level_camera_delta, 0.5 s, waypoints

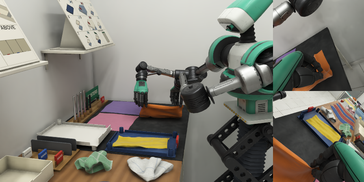R 41 458 1463, 0 100 1, -2 1 -100, 0, tips 17 36 123, 26 48 125, 4 45 125, -12 47 122, -27 49 109. L 244 457 1460, 1 100 1, -1 1 -100, 0, tips 16 -50 124, 21 -64 125, 3 -59 125, -13 -57 122, -27 -59 110. Base. Camera 556, 0 25 97, 100 0 0

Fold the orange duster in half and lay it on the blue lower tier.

R500459508t500511496i493490496m500497498r500500500l500500500 L499456507t501486494i499508498m501505498r500500500l500501500
